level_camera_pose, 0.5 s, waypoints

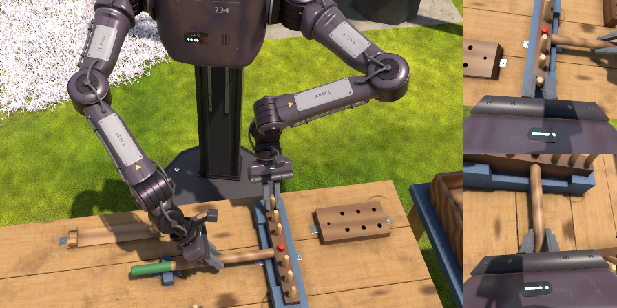R -18 1208 567, 57 81 -14, 14 -26 -96, 23. L 125 1175 712, 10 79 -60, -98 0 -18, 15. Camera 1250, 1 80 60, 100 -1 0
R496802392557581486514474404023 L531794428510579440402500482015

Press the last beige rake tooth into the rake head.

R496802392557581487514474404044 L531794428511580441402499482032
